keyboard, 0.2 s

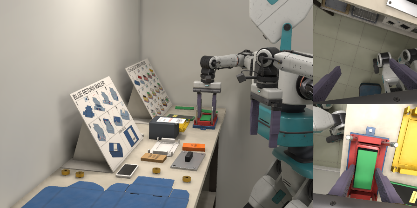R 247 521 2045, 0 100 0, -98 0 22, 54. L 350 413 1354, 0 100 0, -22 0 98, 128. Base. Camera 561, 0 22 97, 100 -1 0

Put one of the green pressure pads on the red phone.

R> r6 z8
